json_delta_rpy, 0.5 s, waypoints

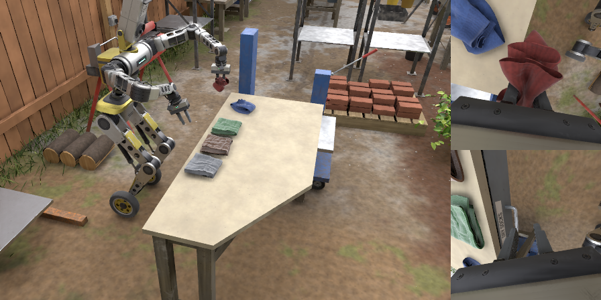R 405 -104 789, 40 4 -91, -89 -22 -40, 30. L 504 243 885, 0 0 -100, -99 -11 0, 24. Base. Camera 1097 -1768 1803, -22 80 -56, 96 27 1

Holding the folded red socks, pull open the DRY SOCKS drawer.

{"right": {"position": {"x": 50.9, "y": 40.1, "z": -58.6}, "rotation": {"roll": 4.6, "pitch": -8.1, "yaw": -12.8}}, "left": {"position": {"x": 0.2, "y": 0.2, "z": -0.4}, "rotation": {"roll": 0.0, "pitch": 0.1, "yaw": 0.0}, "grip": 0.21}, "base": {"forward": 0.1, "left": 0.0, "turn_left": 0.0}}
